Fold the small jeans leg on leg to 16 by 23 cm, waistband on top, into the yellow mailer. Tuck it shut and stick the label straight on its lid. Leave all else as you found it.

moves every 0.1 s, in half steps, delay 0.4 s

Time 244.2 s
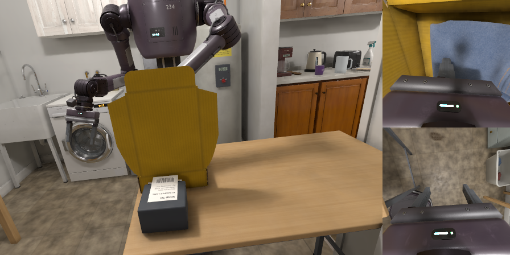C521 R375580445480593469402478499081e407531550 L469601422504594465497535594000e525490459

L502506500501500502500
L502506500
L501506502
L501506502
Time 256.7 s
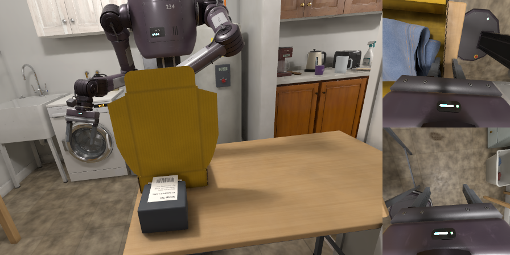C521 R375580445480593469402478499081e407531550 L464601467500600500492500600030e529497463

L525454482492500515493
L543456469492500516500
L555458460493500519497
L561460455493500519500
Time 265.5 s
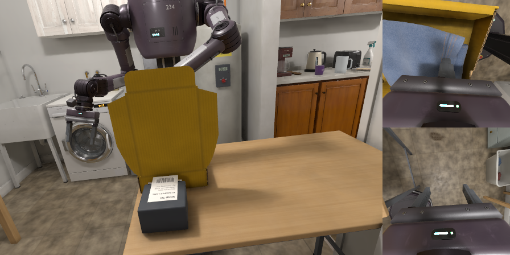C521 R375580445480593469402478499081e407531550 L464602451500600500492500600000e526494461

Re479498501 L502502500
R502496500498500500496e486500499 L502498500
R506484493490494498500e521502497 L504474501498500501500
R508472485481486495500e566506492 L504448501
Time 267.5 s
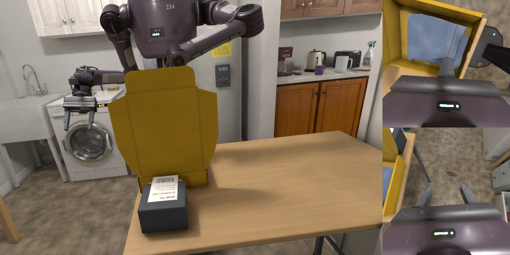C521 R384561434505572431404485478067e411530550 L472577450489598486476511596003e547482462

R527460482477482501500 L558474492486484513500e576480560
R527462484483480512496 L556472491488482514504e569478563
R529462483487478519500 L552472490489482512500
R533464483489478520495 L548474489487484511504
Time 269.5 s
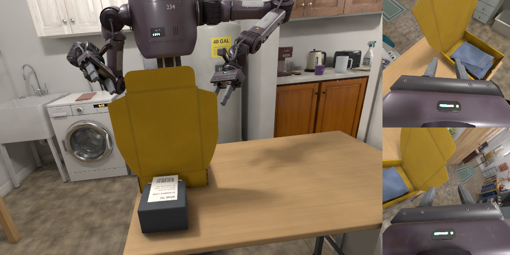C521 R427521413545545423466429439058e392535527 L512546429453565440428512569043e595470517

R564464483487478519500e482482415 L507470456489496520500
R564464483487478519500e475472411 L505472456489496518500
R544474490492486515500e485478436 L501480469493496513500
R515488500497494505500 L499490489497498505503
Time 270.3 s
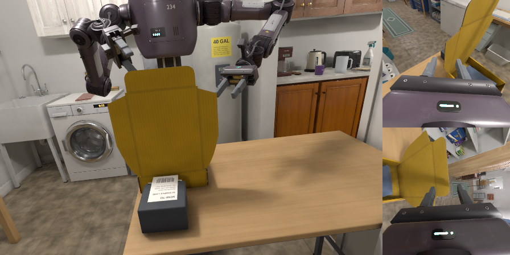C521 R453508405553547430504416447054e385531495 L516536411443542430422501563048e594471515

hold
hold
R497498503
L495498503
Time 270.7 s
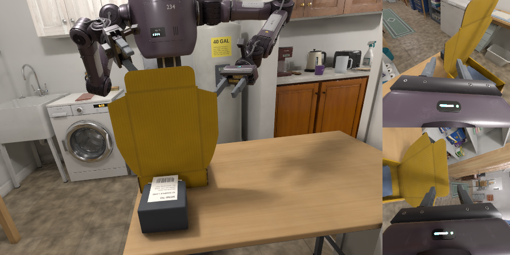C521 R453507405554547430505415447054e385531495 L516535411443542429422501563051e594471515

R495498503
hold
hold
R510508484504500499500
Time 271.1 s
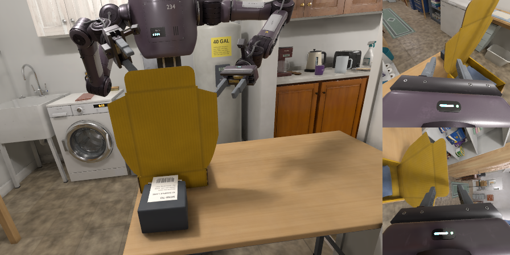C521 R453507405554547430504415447054e385531495 L516536411443542429422501563051e594471515

R523518465510500500497
R526520461510500500500
R523520467510500500500
R518518476510500500500
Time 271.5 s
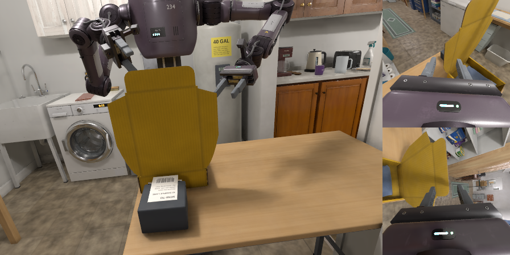C521 R452508405554547430504416447054e385531495 L515536411443542429422501563051e594471515

R515514483510500500500
R510514492510500500500
R505514497508502502490e499490481
R500512500502502500500
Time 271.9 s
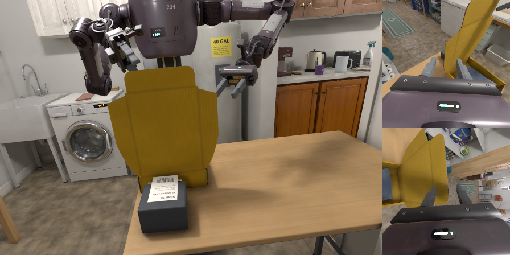C521 R458513396554553434505420440051e389529487 L515536411443542429422501563051e594471515

R497508505496500499491
R497506512494500499500
R497506514492500498496
R499508512490500500500
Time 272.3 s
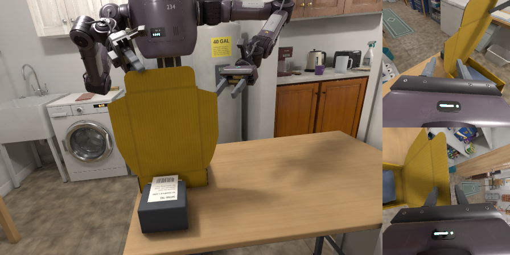C521 R461516394553558438505424435041e391527482 L515536411443542429422501563051e594471515

R498514510490500500493
R498516508488500499500
R498520508488500499495
R498522510490498500500
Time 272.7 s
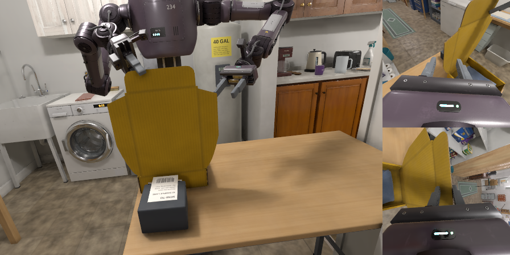C521 R461517396554553434504421439030e389529487 L515535411443542429422501563051e594471515

R498522508489500501497
R498518508490500500500
R498516508488500499497
R498514508484500498500
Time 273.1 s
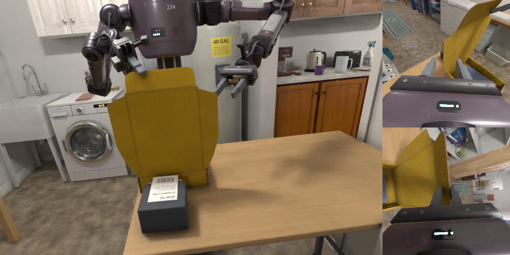C521 R461517398554545429503415448021e385531496 L515536411443542429422501563051e594471515

R498514508482500498497
R499514506480500499500
R497512505478500499497
R499514506480500499500
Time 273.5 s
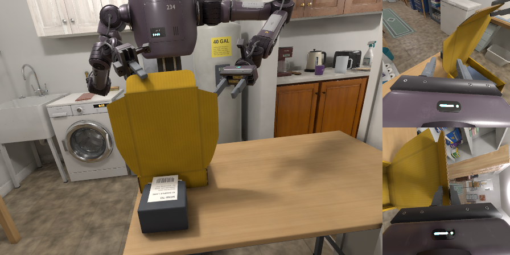C521 R460519399554537425503410457017e382532504 L515536411443542429422501563051e594471515

R497514503480500499497e506504532
R497514505478500499500e509504531
R497510505478500497497e506502526
R497512505478500497500e503500519
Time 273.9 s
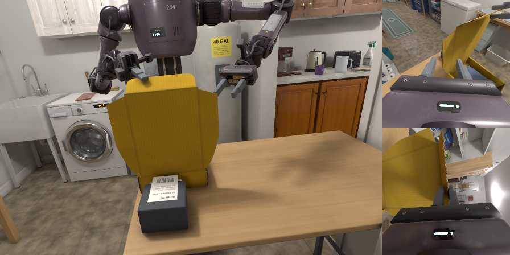C521 R460520400555524420501404472012e379532513 L515536411443542429422501563051e594471515

R497504503478502497503
R497502503486500499500
hold
hold
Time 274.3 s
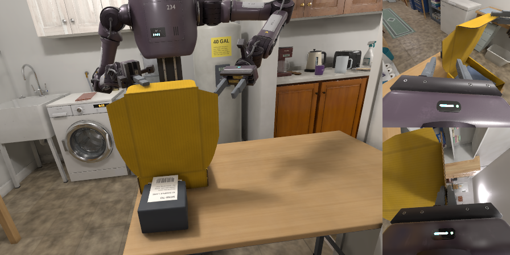C521 R460523401555511417500401487005e380532520 L516536411443542429422501563051e594471515

hold
hold
hold
hold
hold
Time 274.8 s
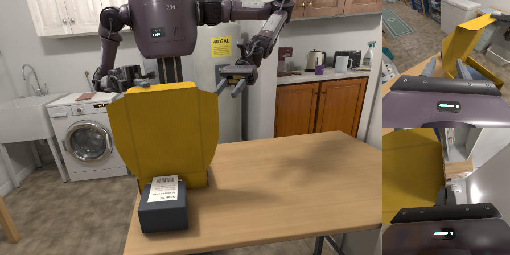C521 R460524401555504417499400495004e380532522 L515535411443542429422501563051e594471515

R498504501490500500500
R497506503480500497500
R499508504478500497500
R499508504476500498500
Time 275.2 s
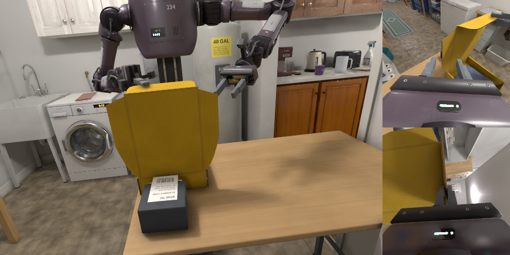C521 R460523401555503417499400495007e380532522 L515536411443542429422501563051e594471515

R498508501476500498500
R498508501476500496500
R498508501474500498500
R498508501474500498500
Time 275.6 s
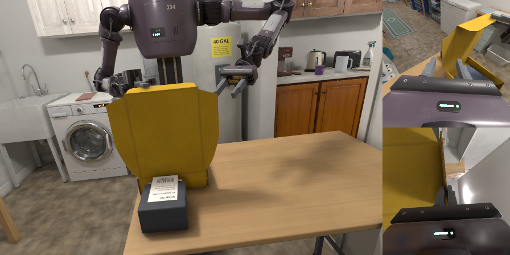C521 R460524401555491417498400509007e381533523 L515536411443542429422501563051e594471515

R498508500476500496500
R498508500476500498500
R498508500474500498500
R498508500474500498500
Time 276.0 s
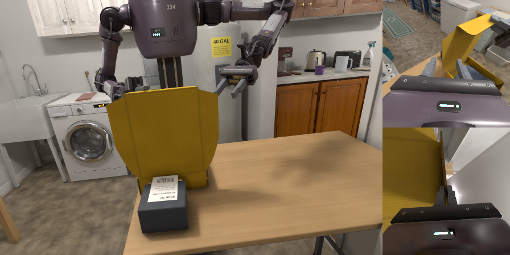C521 R460526401555475420496404528007e382533523 L516536411443542429422501563051e594471515

R498506500474500498500
R498506500476500498500
R498506500476500496500
R498506500474500496500
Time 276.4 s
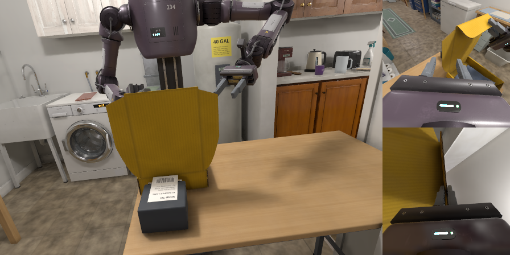C521 R460527401554459427494411545007e385534519 L515536411443542429422501563051e594471515

R499506498474500498500
R499506498476500498500
R499504498476500498500
R499504498476500498500
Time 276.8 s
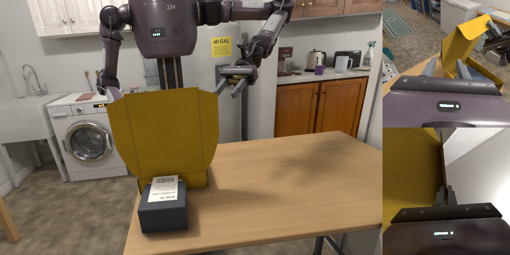C521 R460529400553445436492421561007e388535513 L515536411443542429422501563051e594471515

R500502500486500499500
R500500502
hold
hold
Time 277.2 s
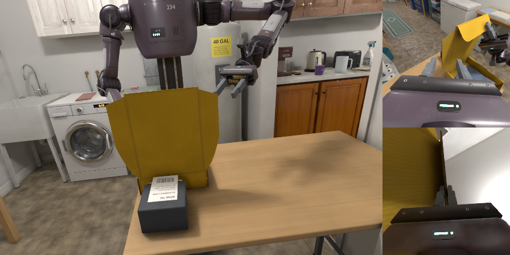C521 R460530399552433447492435575007e393535505 L515536411443542429422501563051e594471515

R497500503498500500505
R495500505498500500510
R494500507
R491502510500500500515
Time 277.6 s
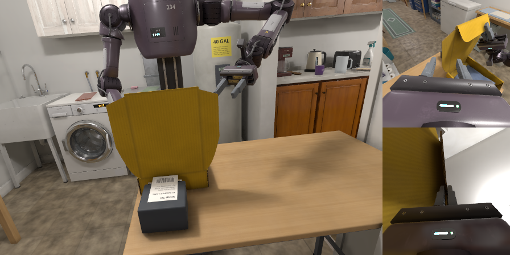C521 R460530399552431450491437578007e394535502 L515536411443542429422501563051e594471515

R489502512
R488502514502500499507
R488502522508500500500
R484504529516500502505
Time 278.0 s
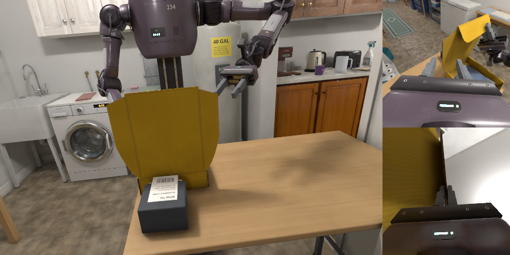C521 R460530400552431450491438578012e394535503 L516536411443542429422501563051e594471515

R479506536520500501500
R476506539522500501504
R477504533520500501500
R478504523520498501500
